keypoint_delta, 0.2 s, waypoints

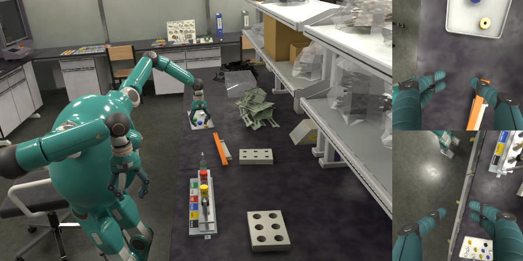R -251 602 880, 0 100 0, 96 0 26, 42, tips 0 -30 146, 12 29 146, -12 29 147. L -44 810 1872, -2 100 -2, 98 2 19, 45, tips 0 31 145, 12 -30 147, -12 -30 146. Base. Camera 1702, -3 42 91, 100 8 0

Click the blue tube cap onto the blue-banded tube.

R500500500504500501496500499t500501500i500500500m500500500 L498510550506499504497500502t500500500i500500500m500500500 B500500500
